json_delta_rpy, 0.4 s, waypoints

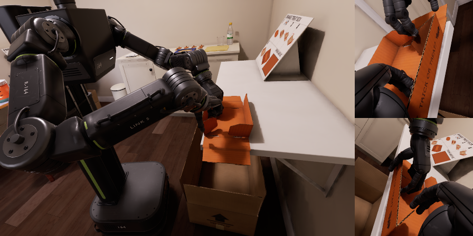R 496 -241 877, 13 12 -98, 51 85 17, 57, tips 12 4 105, 20 74 105, 5 74 105, -9 34 55, -18 32 50. L 521 -106 834, -1 2 -100, -56 83 2, 53, tips 13 -6 104, 20 -71 105, 5 -72 105, -8 -34 56, -17 -33 50. Base. Camera 461 -683 1169, -11 85 -52, 99 5 -13

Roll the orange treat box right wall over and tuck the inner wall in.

{"right": {"position": {"x": 6.4, "y": -97.3, "z": 9.4}, "rotation": {"roll": 3.7, "pitch": -9.7, "yaw": 4.3}, "grip": 0.60, "thumb": {"thumb_x": 0.0, "thumb_y": 4.0, "thumb_z": 0.0}, "index": {"index_x": 0.0, "index_y": -5.0, "index_z": 0.0}, "middle": {"middle_x": 0.2, "middle_y": -5.0, "middle_z": 0.0}, "ring": {"ring_x": -0.1, "ring_y": 0.0, "ring_z": 0.5}, "little": {"little_x": 0.6, "little_y": -0.1, "little_z": 0.3}}, "left": {"position": {"x": 1.2, "y": 0.8, "z": -12.2}, "rotation": {"roll": 1.3, "pitch": 1.2, "yaw": 0.2}, "grip": 0.75, "thumb": {"thumb_x": -0.9, "thumb_y": -0.4, "thumb_z": 0.4}, "index": {"index_x": -0.9, "index_y": -3.5, "index_z": 0.0}, "middle": {"middle_x": -0.3, "middle_y": -15.2, "middle_z": 1.6}, "ring": {"ring_x": -0.1, "ring_y": -0.1, "ring_z": -0.8}, "little": {"little_x": 0.3, "little_y": 0.0, "little_z": 0.1}}}
